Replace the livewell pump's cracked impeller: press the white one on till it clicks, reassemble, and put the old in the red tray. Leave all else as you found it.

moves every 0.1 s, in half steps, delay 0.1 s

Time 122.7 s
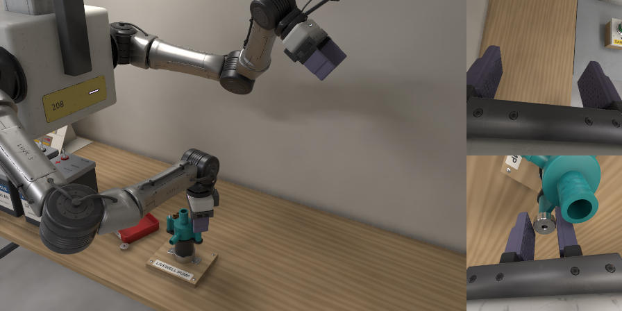C529 R485669450500600500463500593028e431618389 L556558447573557463455500411094e509586524

R500500500500390500500
R501500499500390500500
R499498499500392500500e513470495
R500498500500392500500
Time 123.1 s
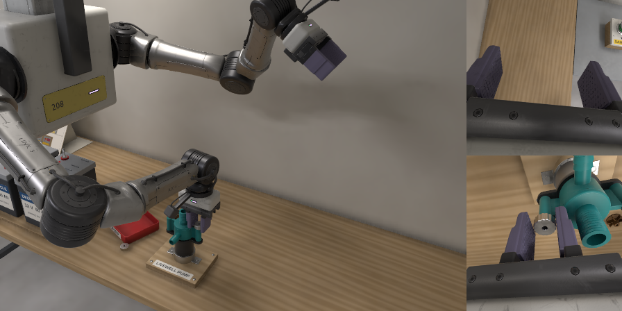C529 R485669450500600500406500535028e433612388 L556558447573557463455500411094e509586524

R500500500500390500500
R500500500500390500500
R500500500500390500500
R500500500500392500500e513472501
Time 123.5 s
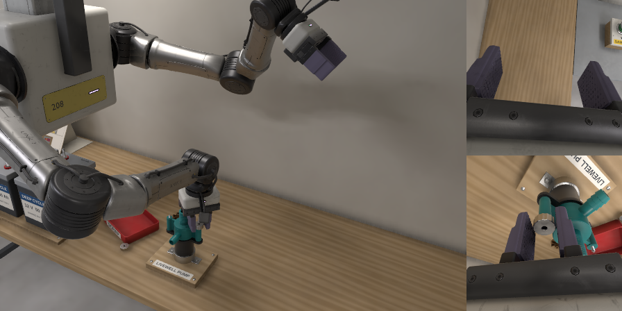C529 R485669450500600500411500454028e436606387 L556558447573557463455500411094e509586524

R500500500500408500500
R500498500500428500500
R499500501500458500500
hold
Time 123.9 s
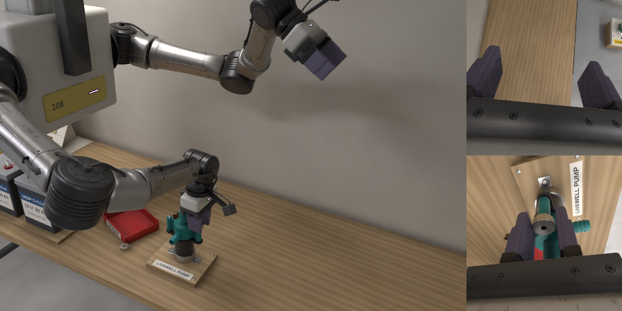C529 R485669450500600500455500411028e438601387 L556558447573557463455500411094e509586524

R500500500500498500500
hold
R500500500500500500472
hold
R500500500
hold
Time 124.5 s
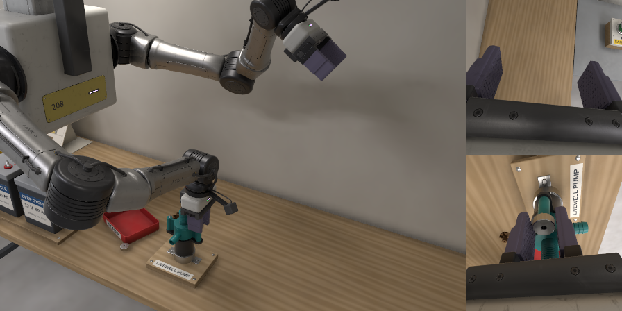C529 R485669450500600500458500409028e438601387 L556558447573557463455500411094e509586524

hold
hold
R500500500500506500500
R500500500500528500500
